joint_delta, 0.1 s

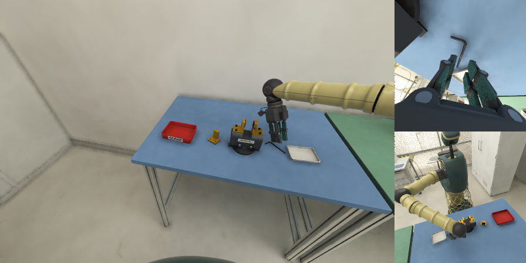R joints 111 42 61 89 110 104 -173, 740 -321 55, -40 -27 -88, 57 -83 0, 26. Torso joints 539. Base. Camera 135 8 549, 78 8 -63, 10 -99 0

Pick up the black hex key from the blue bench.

R489498496504495486505493 B500500500
